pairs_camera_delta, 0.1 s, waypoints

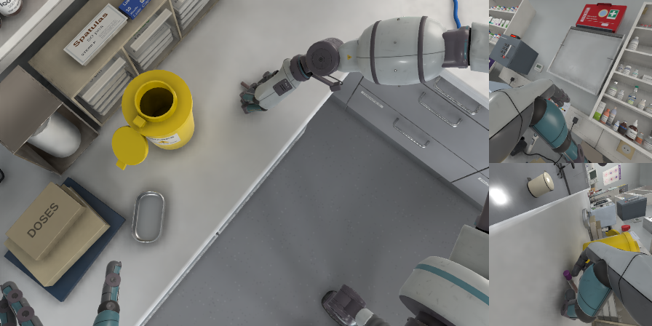R 22 -201 1221, -49 -22 85, -66 72 -19, 18, tips 24 32 133, 25 85 135, 9 54 93. L -264 176 654, -36 -78 51, 89 -13 43, 119, tips 21 13 152, 30 -130 154, 6 -130 154. Camera 1153, -1 -22 -98

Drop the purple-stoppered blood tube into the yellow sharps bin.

R: position x=+0 y=+0 z=+0 rotation rx=+0.5 ry=+0.1 rz=+0.4 grip=-1 thumb thumb_x=+0 thumb_y=+0 thumb_z=+1 index index_x=+0 index_y=-1 index_z=+0 middle middle_x=+0 middle_y=+0 middle_z=+0 | L: position x=+0 y=+0 z=+0
